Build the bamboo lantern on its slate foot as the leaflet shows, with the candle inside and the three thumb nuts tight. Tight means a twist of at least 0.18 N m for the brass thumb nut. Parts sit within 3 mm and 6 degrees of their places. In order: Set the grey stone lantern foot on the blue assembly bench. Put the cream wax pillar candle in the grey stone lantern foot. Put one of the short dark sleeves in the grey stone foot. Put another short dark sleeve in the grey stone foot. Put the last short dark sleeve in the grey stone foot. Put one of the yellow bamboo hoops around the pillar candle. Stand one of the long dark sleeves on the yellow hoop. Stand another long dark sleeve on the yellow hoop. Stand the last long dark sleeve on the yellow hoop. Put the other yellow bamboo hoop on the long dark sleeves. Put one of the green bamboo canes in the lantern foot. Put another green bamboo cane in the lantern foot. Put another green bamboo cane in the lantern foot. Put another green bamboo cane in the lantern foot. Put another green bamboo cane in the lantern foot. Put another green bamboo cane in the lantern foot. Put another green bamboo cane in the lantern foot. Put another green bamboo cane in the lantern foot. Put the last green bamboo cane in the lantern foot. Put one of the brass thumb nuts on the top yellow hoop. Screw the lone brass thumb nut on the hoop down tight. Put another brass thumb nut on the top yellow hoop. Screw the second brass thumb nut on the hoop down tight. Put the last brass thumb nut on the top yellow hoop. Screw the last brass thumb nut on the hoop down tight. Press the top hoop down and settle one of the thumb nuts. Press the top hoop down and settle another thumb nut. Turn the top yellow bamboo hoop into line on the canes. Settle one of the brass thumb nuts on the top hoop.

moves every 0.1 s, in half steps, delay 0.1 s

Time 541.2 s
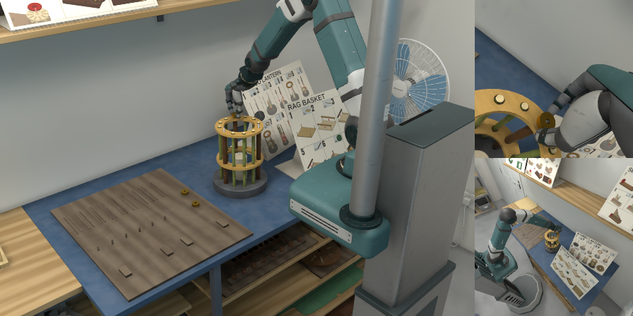C529 R493663633500600500446500584014t515527625i515568626m507544570e548553555

Rt488503500i512498500
Rt485506500i513494500
Rt490508500i510492500
Rt498509499i502491499
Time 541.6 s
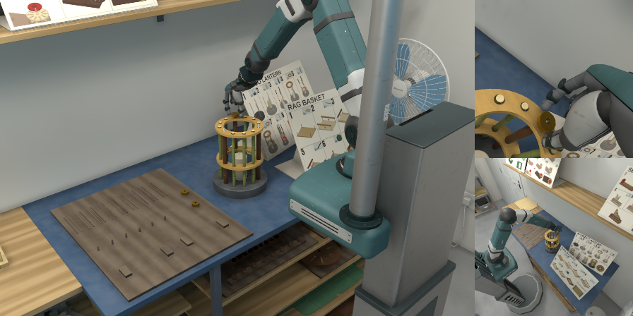C529 R493663633500600500446500584011t501529625i529565626m507544570e548553555

Rt506512499i496489498
Rt510512499i493488497
Rt510507500i494492498
Rt510506499
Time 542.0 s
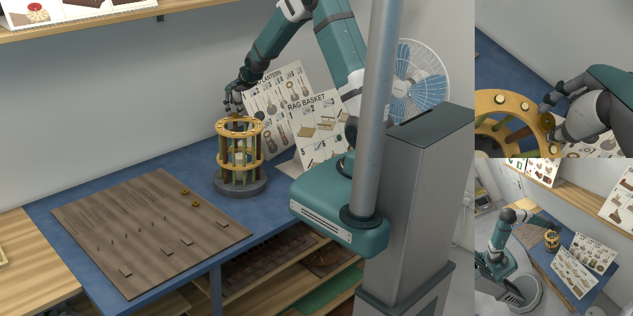C529 R493663633500600500446500584001t501536625i528559626m507544570e548553555

Rt511507499i495492497
Rt511508498i495492496
Rt511508497i494492496
Rt511509497i494491496
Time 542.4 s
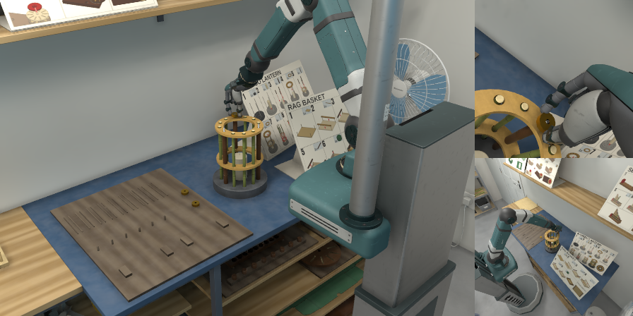C529 R493663633500600500446500584005t505532625i524562626m507544570e548553555

Rt511510496i494490496
Rt510511497
Ri497489497
Rt503499500i498501500
